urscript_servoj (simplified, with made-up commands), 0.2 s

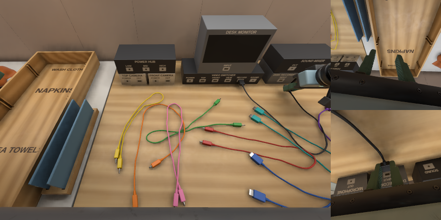R joints 112 71 -85 90 76 -57 22, 612 -487 40, 49 0 -87, 0 100 0, 19. L joints 138 76 -78 114 99 -100 24, 460 391 234, 25 -7 -97, 26 97 0, 45. Torso joints 336. Base. Head 0 53. Camera 211 0 428, 60 0 -80, 0 -100 0
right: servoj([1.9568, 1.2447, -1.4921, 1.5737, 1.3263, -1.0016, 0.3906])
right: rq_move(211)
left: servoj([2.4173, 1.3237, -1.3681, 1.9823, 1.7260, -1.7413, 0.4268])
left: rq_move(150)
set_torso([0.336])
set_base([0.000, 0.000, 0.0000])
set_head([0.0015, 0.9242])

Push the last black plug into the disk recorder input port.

right: servoj([1.9557, 1.2430, -1.4917, 1.5709, 1.3254, -0.9995, 0.3898])
right: rq_move(255)
set_head([0.0015, 0.9221])
